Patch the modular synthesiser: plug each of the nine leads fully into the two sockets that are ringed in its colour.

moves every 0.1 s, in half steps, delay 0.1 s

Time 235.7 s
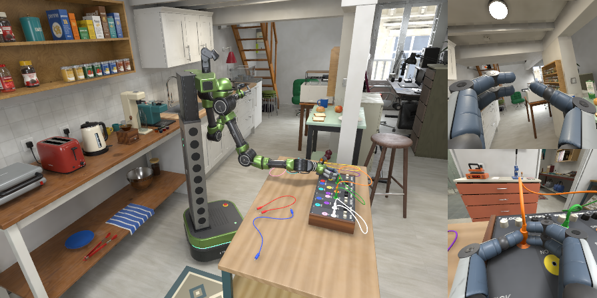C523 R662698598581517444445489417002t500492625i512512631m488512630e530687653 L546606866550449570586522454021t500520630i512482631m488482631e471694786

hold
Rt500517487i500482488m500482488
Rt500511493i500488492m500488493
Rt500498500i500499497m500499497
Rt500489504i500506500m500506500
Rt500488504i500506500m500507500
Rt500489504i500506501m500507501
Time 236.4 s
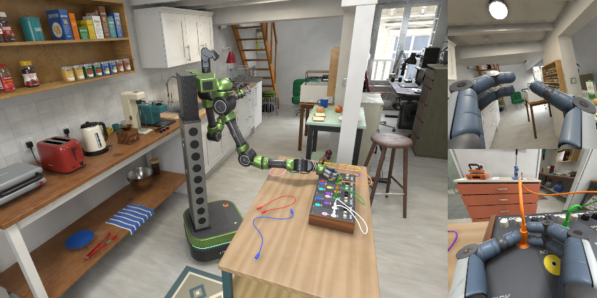C523 R662698598581517444445489417012t500486628i512515630m488515630e530687653 L546606866550449570586522454021t500520630i512482631m488482631e471694786

Rt500496501i500503500m500503500
Ri500501500
R492498504m500499500
R474496516t500501500
R454488530
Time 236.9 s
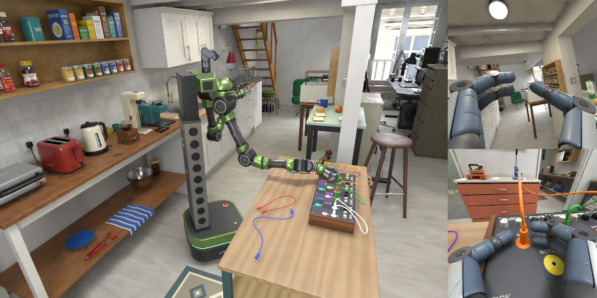C523 R661698598581517444445489417022t500480630i512519631m488519630e529687653 L546606866550449570586522454021t500520630i512482631m488482631e471694786

R440466540
R438442542
R450422534
R468416522
R484438510
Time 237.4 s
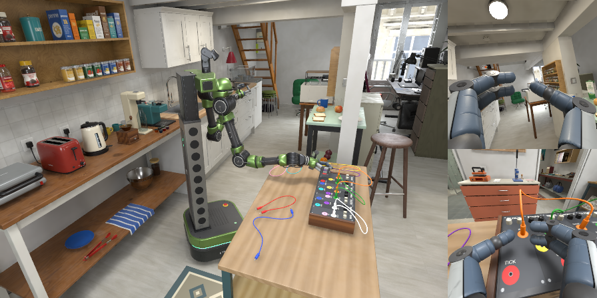C523 R651687605581517444445489417021t500480630i512519631m488518630e520691659 L546606866550449570586522454021t500520630i512482631m488482631e471694786

R494464502
hold
R498494500
hold
hold
B499495496
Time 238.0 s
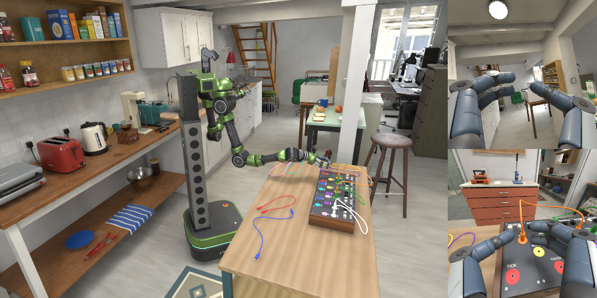C523 R650683606581517444445489417021t500480630i512519631m488518630e520691659 L546606866550449570586522454021t500520630i512482631m488482631e471694786

B497482486
B495466475
B493455467
B492453465
B493460470
